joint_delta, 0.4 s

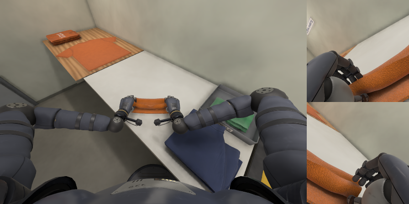R joints 78 33 -124 120 -15 -84 120, 522 -86 35, 57 8 -82, 82 4 57, 26, tips 15 26 125, 21 67 125, 4 67 125, -12 67 122, -28 68 109. L joints 70 46 -114 120 -23 -70 112, 527 123 33, 56 -12 -82, -81 11 -57, 27, tips 14 -25 124, 20 -66 125, 4 -68 125, -12 -67 122, -27 -67 110. Torso joints 659. Base. Head 0 52. Camera 126 0 563, 62 0 -78, 0 -100 0

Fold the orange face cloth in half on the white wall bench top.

R512498497496510507503512t500495500i500507500m500507500r500508500l500508500 L506500505496509508496511t500505500i501493500m500495500r500493500l500491500
